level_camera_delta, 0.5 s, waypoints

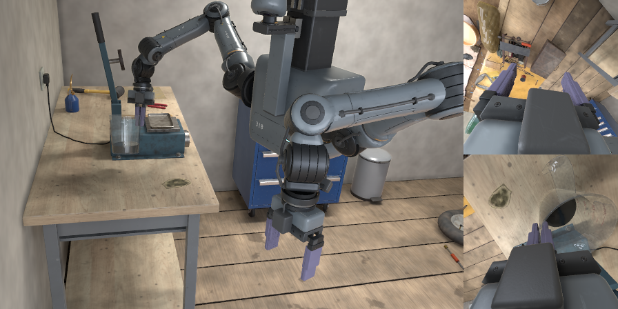R -303 643 1579, -1 95 -31, -100 -1 -1, 7. L 155 540 692, 0 100 0, -59 0 81, 94. Base. Camera 837, 3 43 90, 100 -8 0

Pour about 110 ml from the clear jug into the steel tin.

R560470580465507495493 L500500500500500500500 B500500500
